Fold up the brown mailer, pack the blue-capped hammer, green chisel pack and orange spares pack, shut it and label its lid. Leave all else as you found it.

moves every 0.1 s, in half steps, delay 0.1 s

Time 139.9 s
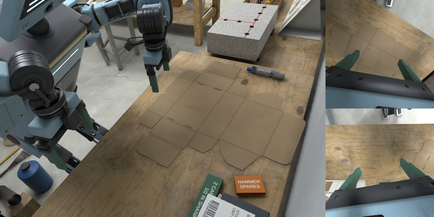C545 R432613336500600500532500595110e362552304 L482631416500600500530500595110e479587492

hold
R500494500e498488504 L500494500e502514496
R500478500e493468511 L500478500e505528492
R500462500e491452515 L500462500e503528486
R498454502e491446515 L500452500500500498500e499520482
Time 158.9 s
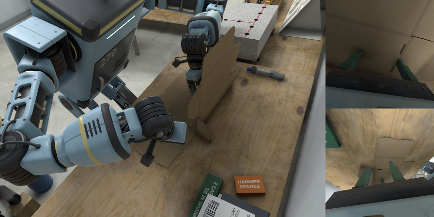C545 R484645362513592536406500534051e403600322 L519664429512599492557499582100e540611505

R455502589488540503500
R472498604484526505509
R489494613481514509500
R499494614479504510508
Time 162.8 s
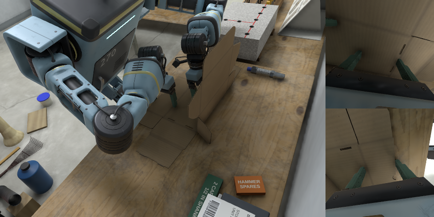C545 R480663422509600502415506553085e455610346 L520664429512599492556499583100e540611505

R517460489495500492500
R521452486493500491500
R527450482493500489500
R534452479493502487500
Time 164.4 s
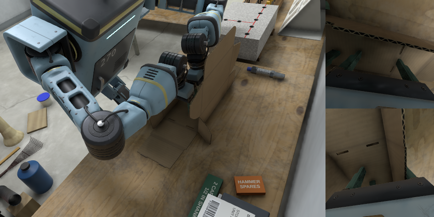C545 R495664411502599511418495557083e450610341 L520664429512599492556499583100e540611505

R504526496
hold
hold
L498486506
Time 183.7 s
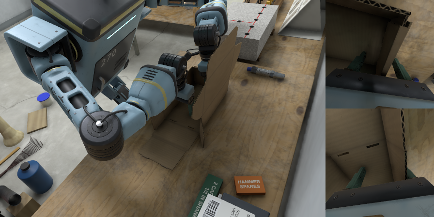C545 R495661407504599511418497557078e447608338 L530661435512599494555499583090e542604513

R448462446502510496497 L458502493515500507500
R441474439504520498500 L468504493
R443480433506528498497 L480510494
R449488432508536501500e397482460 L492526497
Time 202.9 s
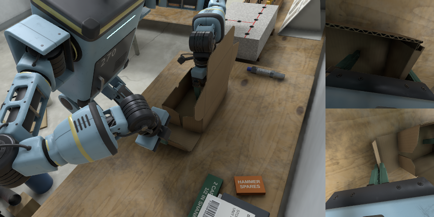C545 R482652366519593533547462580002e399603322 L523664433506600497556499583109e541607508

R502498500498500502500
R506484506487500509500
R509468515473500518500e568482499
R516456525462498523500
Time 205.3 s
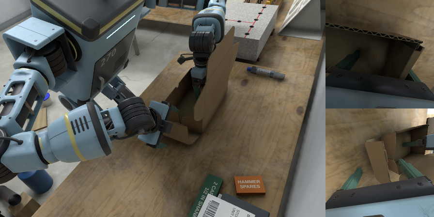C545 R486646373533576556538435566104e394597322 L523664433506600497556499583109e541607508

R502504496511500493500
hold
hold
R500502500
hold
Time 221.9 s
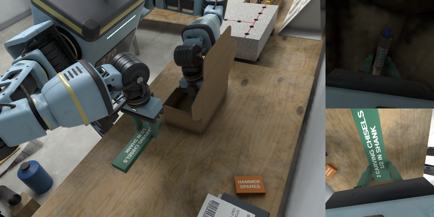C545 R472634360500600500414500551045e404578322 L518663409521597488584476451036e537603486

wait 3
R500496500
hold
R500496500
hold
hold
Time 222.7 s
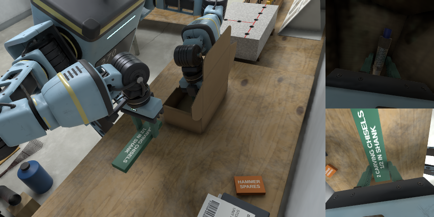C545 R472634360500600500414500551045e404578322 L518663409521597488584476451036e537603486

L498452504
L495398508
L503374516e511430513
L510384531500500502503e512434527
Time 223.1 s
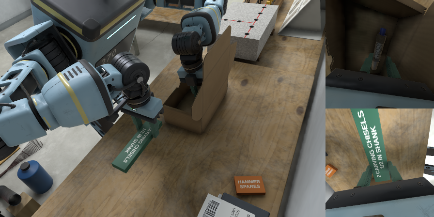C545 R472634360500600500414500551045e404578322 L518645411521597488584476451037e538593487

L527410562501502508500e521454566
R505498508 L543436592501502512500e526472604
R527498542 L552450606501500512500
R550498580498498502500e593478513 L554450609501500512503
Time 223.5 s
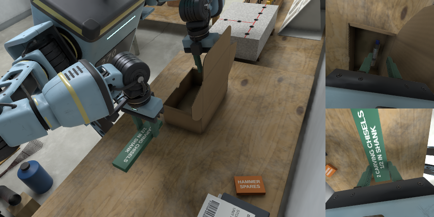C545 R474634364501600500414501551045e408578323 L525629428514598488585482451040e543586506

R559502597e614474525 L554452609501500514500
R560502599e616480535 L554452609501500514500
R561500597e611484543 L550452608501500512500
R561500597e608486553 L546454600501500510500
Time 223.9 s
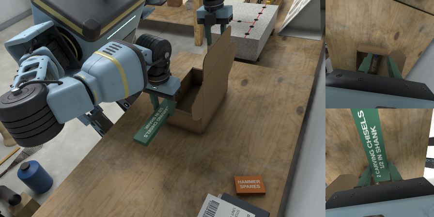C545 R487635385500600499414500550045e433573330 L536618451504599487586490451043e541584532

R560500599e602490558 L529472560502500506500
R560502599e597494566 L510492521
R561500595e591494573
R561500595e582498577
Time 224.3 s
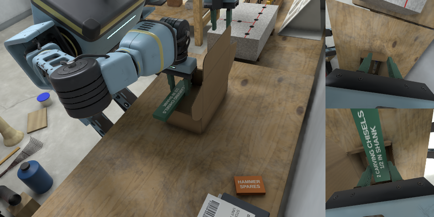C545 R500635407500600499414500550045e455572345 L540614459501599488587493450043e539583539

R561504597500500500500e576500582
R555516591e566510579
R537554559e546530554
R518592525e526546526
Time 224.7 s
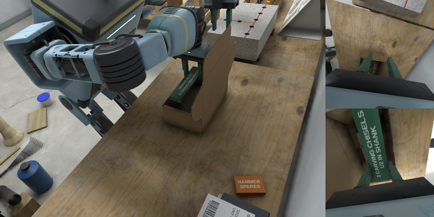C545 R511641426500600499414500550045e469575361 L540614460501599488587493450043e540583539

R506606504e513554507
R502600498e510556505
R500572498e506538504
R498542498500500500510e504520504
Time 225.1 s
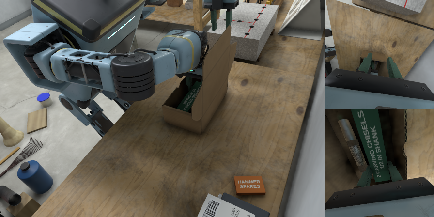C545 R512661427500600500413500550045e472586363 L540614459501599488587493450043e540583539

R498518498500500500508
hold
R500500498
hold
hold
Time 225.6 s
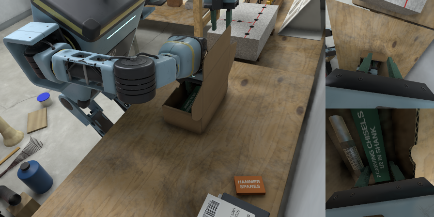C545 R512664426500600500413500550053e472587363 L540614459501599488587493450043e540583539

hold
R498450500
R496398500
R492380497500502500500e485432489
R487392485500504500500e475436480
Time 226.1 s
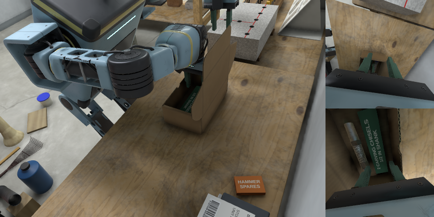C545 R511647426501600500414501551053e470578361 L540614459501599488587493450043e540583539

R474428448502510498500e458458453
R459468410502518498500e432482418
R452490392502522496500e417494409
R453496390502524496500e409502413
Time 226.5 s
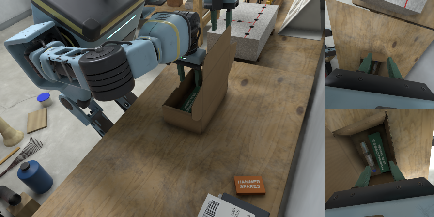C545 R504636410503600501420502560053e457572346 L540614459501599488587493450043e540583539

R452498392502524496500e402504420
R452498392502522496500e395508428
R452498392502522496500e391510437
R453498390502522496500e390512449
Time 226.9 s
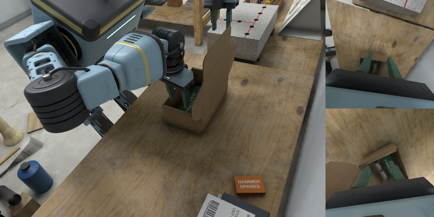C545 R493636386507600503432503574053e434574330 L540614459501599488587493450043e539583539

R453494390502524496500e385516457
R457496390502524496503e388518467
R475502390502526496500e407518479
R501504392502530494510
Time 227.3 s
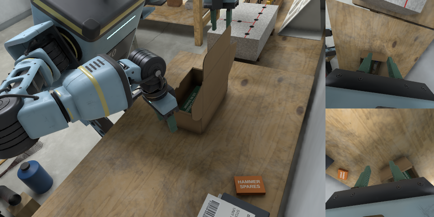C545 R485635361511599503447503585056e410577323 L540614459501599488587493450043e540583539

R545508407502532494500
R584514426502532494507
R607516444502532494500e575500512
R614516455502530494508e585502517
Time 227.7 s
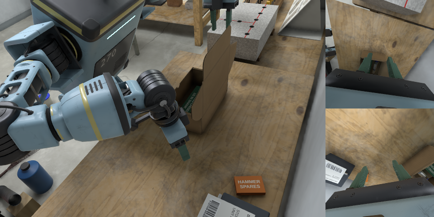C545 R500638344516599503469502595070e416579323 L540614459501599488587493451043e540583539

R616516459503530492500e586504523
R616518459503530492508e588512529
R616516457503530492500e597512538
R611522461503528492504
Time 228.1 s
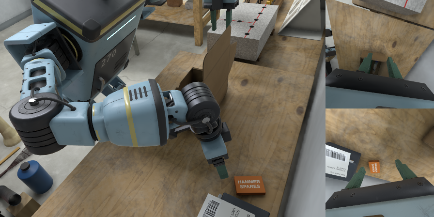C545 R524642335521598501491501600086e435582330 L540614459501599488587493450043e540583539

R591546469500522494500
R562574479500516496500
R535552491
hold
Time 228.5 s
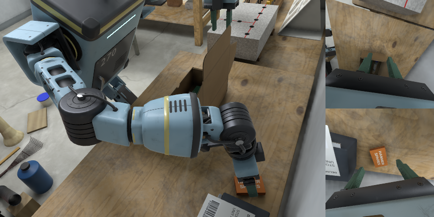C545 R538653329523597500504500600090e449589337 L540614459501599488587493450043e539583539

R504500504498500498500
hold
hold
hold
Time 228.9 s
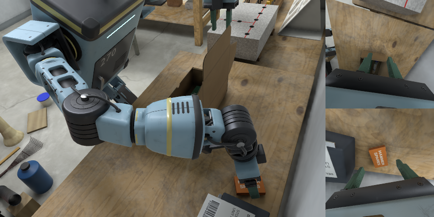C545 R538653330524597499504500600090e449589337 L540614459501599488587493450043e539583539

R502534500500500500485
R502562500500500500478
R500558500
R500530500
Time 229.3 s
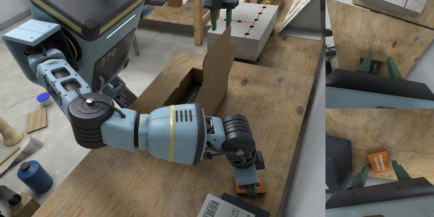C545 R539662330524597499504500600068e450594338 L540614459501599488587493450043e539583539

R500512500
hold
hold
R500500500500500500471
hold
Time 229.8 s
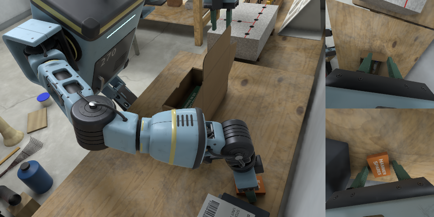C545 R539664330524597499504500600068e450595338 L540614459501599488587493450043e539583539

hold
hold
hold
hold
R492452503500498500500e489464489
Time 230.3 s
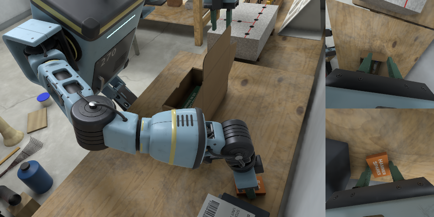C545 R539664330524597499504500600049e450595338 L540614459501599488587493450043e539583539

R477408510500492500500
R446410522500478500500
R415442533500466500500
R397462540500460500500
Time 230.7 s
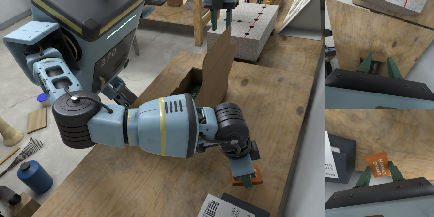C545 R531649333524597501493501600049e437585330 L540614459501599488587493450043e539583539

R390470543502456502500e399484460
R388470545502456502500e404482470
R386472547500456502500
R390468547500454500500
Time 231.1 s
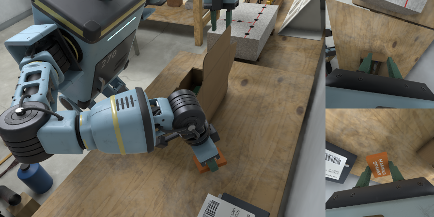C545 R507642342523597509462501592049e415582323 L540614459501599488587493450043e539583539

R390476551502454502500
R412474569500456502500e440496493
R441480592500460502500e478490500
R486488607500468502500e534484505
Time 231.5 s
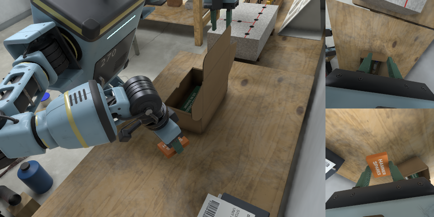C545 R488637352519597515437501578049e403582322 L540614459501599488587493450043e539583539

R523496614502476500500e574486508
R543500614502482500500e597484516
R547500612500486500500e606484524
R549502610500486500500e612488535
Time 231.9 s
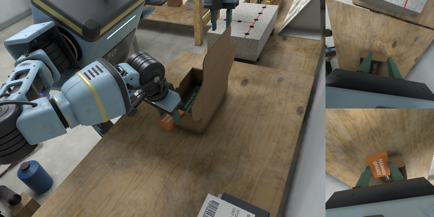C545 R491635379515597518422500563049e422578325 L540614459501599488587493450043e540583539

R549502610500486500500e609488543
R549500610502486500500e604490550
R548504608502488498500e600496558
R541530592500490500500e586508555
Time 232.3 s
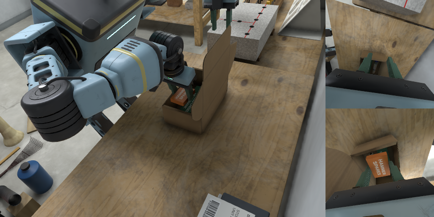C545 R502635403513597520416500555049e446576336 L540614459501599488587493450043e539583539

R531558569500492500500e567526545 Le500502498
R517586537e540548525
R507600513502498498500e517556507
R500582498e506542502
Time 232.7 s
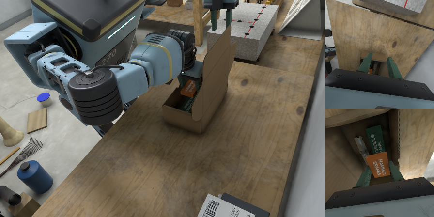C545 R507647416512597520414500551049e455581343 L540614459501599488587493450043e540583539

R498550496500500498510
R500522498498500500509
hold
hold
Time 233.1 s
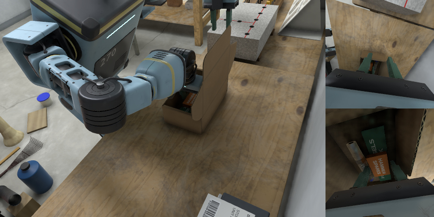C545 R507658416513597520414501550058e456587343 L540614459501599488587493450043e539583539

R498508500502500502500
hold
hold
hold
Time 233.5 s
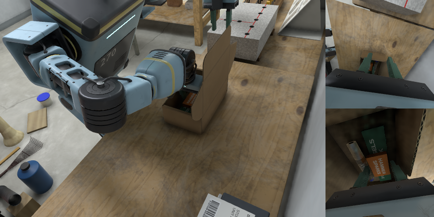C545 R507658416513597520414502550058e456587343 L540614459501599488587493450043e539583539

hold
R496456502 L515494461506500502500
R492404499502500502497 L528486422514500503500
R487382481498500500500e475432486 L532482402518502501500e514456379
R477390460494500502497e483456491 L529484410516502499500e499444392
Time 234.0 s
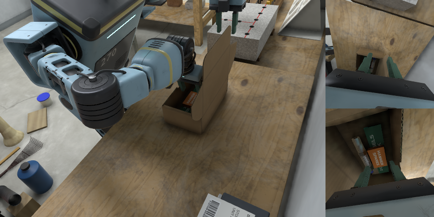C545 R506642415513597520414501551055e453579342 L545612446499600496586499450043e542578522

R467406433490500501500e440444467 L518488447510500499500e495460435
R457426410488502499495
R456430402486502497500
R458438400486500501497 L500502500
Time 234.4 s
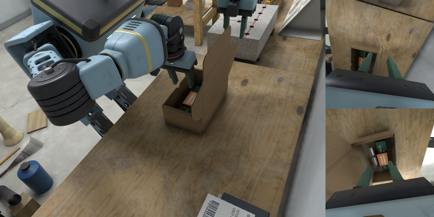C545 R498624397514598511414507551047e438569333 L548610440500600501586501450043e541573513

R480438396486500505500e437474479
R508444396487500511500
R546456405488500519500
R570470421490500521500
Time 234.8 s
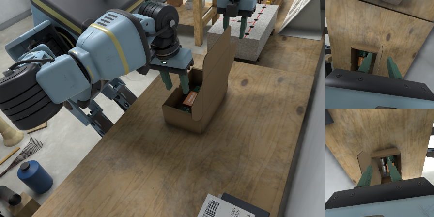C545 R499612376507600502414505551044e431565332 L547610439500600501586500450043e541573513

R554488454495500516500
R519498483
hold
hold
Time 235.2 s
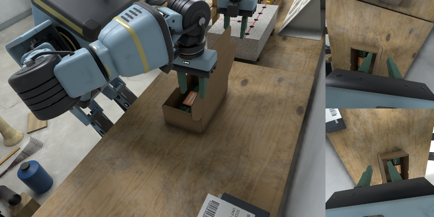C545 R506610370500600500414500550044e437564335 L548610439500600501586500450043e541573513

hold
hold
hold
hold
R502502500e500492502 L500502500
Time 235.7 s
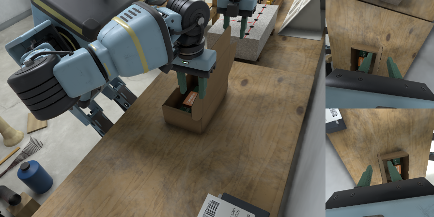C545 R506610370500600500414500550044e437564335 L548610439500600501586500450043e541573513

Re500490502
Re500490500 Le500494502
R500504500 L500502500
Re498484500 Le498486504
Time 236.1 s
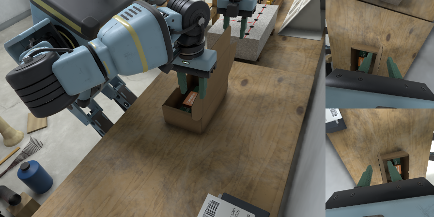C545 R506610370500600500414500550044e437562335 L548610439500600501586500450043e541572513

Re498480502 L500506500e498482506
Re498476502 Le496476506
Re500480502 Le496480504
Re498472504 Le494474504
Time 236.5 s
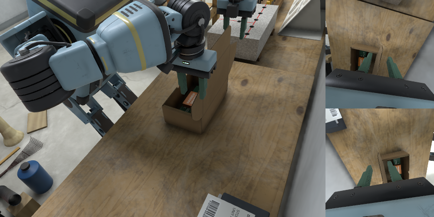C545 R506610370500600500414500550044e437557335 L548611439500600501586500450043e540567514

R500506500e498476504 Le494478504
Re498476504 L500502500e492476503
Re497474508 Le490474501
Re497468510 Le488468501
